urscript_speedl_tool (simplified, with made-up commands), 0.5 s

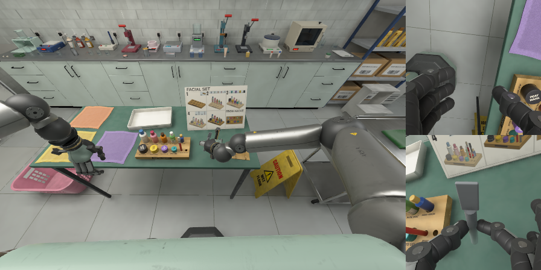R 28 615 457, -22 67 71, 96 26 6, 7, tips 0 -14 144, 23 78 145, 0 11 146, -23 78 145. L -459 542 284, 1 100 0, -3 0 100, 48, tips 0 34 145, 23 -32 146, 0 -32 147, -23 -32 147. Base. Camera 745, 0 77 64, 100 0 0

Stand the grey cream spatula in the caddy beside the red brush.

right: speedl(in_tool([-0.017, -0.098, 0.014, 0.15, 0.28, -0.61]), a=5)
right: rq_move(255)
right: set_thumb([0.000, 0.000, 0.000])
right: set_index([0.000, 0.000, 0.000])
right: set_middle([0.000, 0.000, 0.000])
right: set_ring([0.000, 0.000, 0.000])
left: speedl(in_tool([0.000, 0.000, 0.000, 0.00, 0.00, 0.00]), a=5)
left: rq_move(158)
left: set_thumb([0.000, 0.000, 0.000])
left: set_index([0.000, 0.000, 0.000])
left: set_middle([0.000, 0.000, 0.000])
left: set_ring([0.000, 0.000, 0.000])
set_base([0.000, 0.000, 0.000])
